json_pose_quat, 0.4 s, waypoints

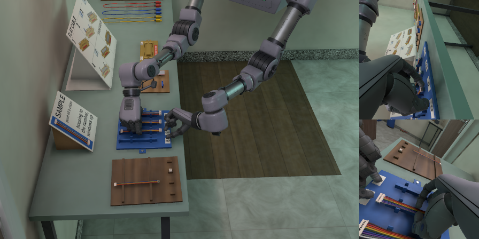R 681 -73 18, -9 11 -99, 86 50 -2, 0, tips 15 34 109, 22 55 111, 5 44 65, -12 42 57, -28 39 52. L 627 15 29, 54 -52 -67, 53 82 -21, 13, tips 15 -26 125, 22 -66 126, 5 -43 74, -11 -40 66, -27 -38 59. Base. Camera 1659 853 1146, -62 -47 -62, -61 79 1
{"right": {"position": [0.681, -0.073, 0.018], "rotation": [0.066, -0.498, -0.864, -0.026], "gripper": 0.000, "thumb": [0.015, 0.034, 0.109], "index": [0.022, 0.055, 0.111], "middle": [0.005, 0.044, 0.065], "ring": [-0.012, 0.042, 0.057], "little": [-0.028, 0.039, 0.052]}, "left": {"position": [0.627, 0.015, 0.029], "rotation": [0.353, 0.219, 0.886, -0.206], "gripper": 0.013, "thumb": [0.015, -0.026, 0.125], "index": [0.022, -0.066, 0.126], "middle": [0.005, -0.043, 0.074], "ring": [-0.011, -0.040, 0.066], "little": [-0.027, -0.038, 0.059]}, "base": [0.000, 0.000, 0.000]}

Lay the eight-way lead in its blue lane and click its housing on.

{"right": {"position": [0.681, -0.073, 0.017], "thumb": [0.016, 0.039, 0.107], "index": [0.022, 0.050, 0.108], "middle": [0.005, 0.044, 0.064], "little": [-0.027, 0.039, 0.052]}, "left": {"position": [0.629, 0.015, 0.028], "rotation": [0.349, 0.208, 0.891, -0.205], "thumb": [0.015, -0.027, 0.125]}}
